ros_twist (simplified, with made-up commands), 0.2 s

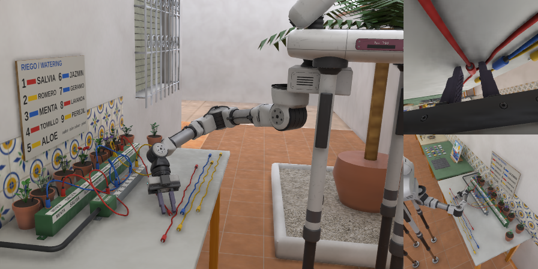R 594 261 16, -45 55 -71, -78 -62 2, 26. Base. Camera 89 1435 592, 31 -92 -23, -95 -32 2

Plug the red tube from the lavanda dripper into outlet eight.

twist: {linear: {x: 0.000, y: 0.000, z: 0.000}, angular: {x: 0.00, y: 0.00, z: -0.05}}
gripper: {position: 0.000}
cmd_vel: {linear: {x: 0.000, y: 0.000}, angular: {z: 0.00}}
